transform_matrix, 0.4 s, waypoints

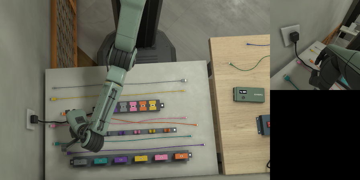R 522 -333 944, 16 -33 -93, -97 -25 -8, 9, tips 22 37 128, 24 77 131, 8 52 90, -13 49 80. Base. Camera 641 -58 2269, -20 1 -98, 6 100 0
matrix: 0.205 -0.966 0.160 0.522 -0.911 -0.248 -0.329 -0.333 0.357 -0.078 -0.931 0.944; gripper: 0.009; thumb: 0.022 0.037 0.128; index: 0.024 0.077 0.131; middle: 0.008 0.052 0.090; ring: -0.013 0.049 0.080
base: 0.000 0.000 0.000

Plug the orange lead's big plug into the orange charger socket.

matrix: -0.123 -0.992 0.037 0.488 -0.934 0.103 -0.341 -0.381 0.335 -0.076 -0.939 0.926; index: 0.023 0.077 0.130; middle: 0.008 0.053 0.089; ring: -0.013 0.048 0.080
